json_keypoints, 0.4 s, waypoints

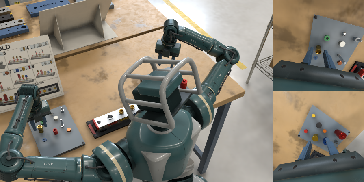R 341 -341 146, 0 0 -100, -83 -55 0, 48. L 454 287 55, 0 0 -100, -19 -98 0, 34. Base. Camera -429 535 1138, 52 -47 -72, -64 -76 3
{"right": {"points": [340.6, -341.2, 265.7, 369.1, -322.4, 145.7, 312.6, -360.0, 145.6]}, "left": {"points": [453.5, 287.7, 174.7, 448.6, 260.8, 54.8, 459.1, 313.6, 54.7]}, "base": [0.0, 0.0, 0.000]}

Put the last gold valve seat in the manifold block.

{"right": {"points": [340.0, -341.3, 265.6, 368.5, -322.5, 145.7, 311.9, -360.2, 145.6]}, "left": {"points": [453.9, 287.6, 172.8, 452.1, 277.4, 52.8, 455.9, 297.0, 52.7]}, "base": [-0.4, 0.1, 0.000]}
